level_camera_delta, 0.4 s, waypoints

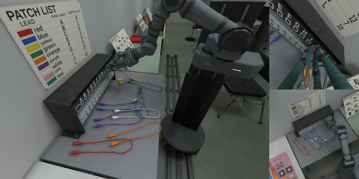R -170 397 702, -84 53 15, -52 -85 12, 20. Base. Camera 576, -1 63 77, 100 1 0

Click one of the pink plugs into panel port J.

R508495498499500499503 B500500500
